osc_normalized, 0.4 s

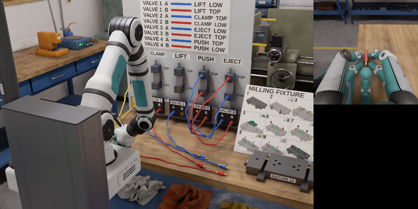R 441 223 20, -2 76 -64, 60 -51 -62, 24, tips 0 -25 147, 23 -8 147, 9 11 146, 12 -17 93, -14 -5 146. Base. Camera -719 -664 799, 81 45 -38, 47 -88 -3

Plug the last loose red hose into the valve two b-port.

[0.001, 0.006, -0.036, 0.000, 0.000, 0.000, 0.70, 0.000, 0.000, 0.000, 0.000, 0.000, 0.000, 0.000, 0.000, 0.000, 0.000, 0.000, 0.000, 0.008, 0.004, 0.006, 0.000, 0.000, 0.000]
